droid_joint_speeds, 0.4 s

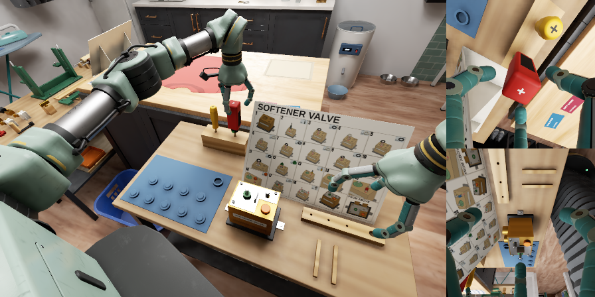R joints 99 41 -93 92 -101 100 32, 516 -176 239, -9 27 -96, -97 20 14, 109, tips 0 -63 147, 55 32 147, -54 31 146. L joints 93 25 -85 44 -134 120 56, 658 278 220, -1 1 -100, 21 98 0, 73, tips 0 45 146, 39 -22 146, -39 -22 147. Torso joints 447. Base. Camera 178 -125 651, 49 49 -72, 64 -76 -8

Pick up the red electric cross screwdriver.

[0.00, 0.00, 0.00, 0.00, 0.00, 0.00, 0.00, 0.23, 0.000, 0.000, 0.000, 0.000, 0.000, 0.000, 0.000, 0.000, 0.000, -0.25, 0.02, 0.08, 0.05, 0.00, -0.26, 0.16, 0.48, 0.000, 0.000, 0.000, 0.000, 0.000, 0.000, 0.000, 0.000, 0.000, 0.000, 0.000, 0.000, 0.000]
